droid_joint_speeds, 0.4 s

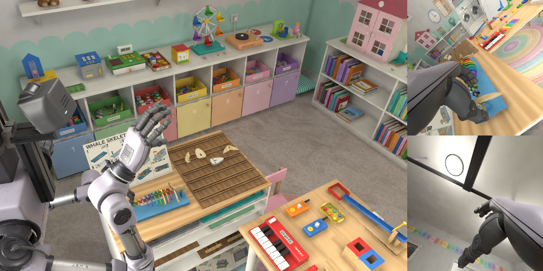R joints 57 6 132 -152 57 -170, 461 -76 855, 87 49 4, -2 -3 100, 96, tips 15 -12 123, 26 105 124, 5 106 125, -16 106 122, -40 102 103. L joints -35 1 134 -6 -63 13, 283 292 133, 0 0 -100, -98 -18 0, 68, tips 15 -3 125, 24 -86 125, 5 -86 125, -11 -40 66, -27 -38 59. Torso joints 579. Base. Camera 398 -764 1388, 19 75 -64, 97 -23 2

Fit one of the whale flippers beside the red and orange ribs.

[0.00, 0.00, 0.00, 0.00, 0.00, 0.00, 0.00, 0.000, 0.000, 0.000, 0.000, 0.000, 0.000, 0.000, 0.000, 0.000, 0.000, 0.000, 0.000, 0.000, 0.000, 0.000, 0.00, 0.01, -0.01, 0.00, 0.01, 0.01, 0.60, 0.000, -0.034, 0.000, -0.003, 0.035, 0.000, 0.000, 0.035, 0.001, 0.000, 0.000, 0.000, 0.000, 0.000, 0.000, 0.000, 0.000, 0.000, 0.000]
